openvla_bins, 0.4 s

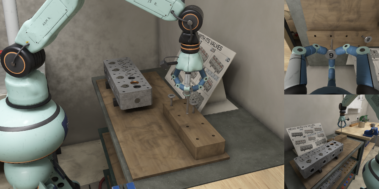R 159 -8 1047, 4 89 46, 24 -45 86, 23, tips 0 -20 131, 16 9 130, -17 10 131. Base. Camera 681, -4 -89 -45

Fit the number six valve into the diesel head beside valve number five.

97 70 148 128 128 128 15 128 128 128 128 128 128 128 128 128 128 128 128
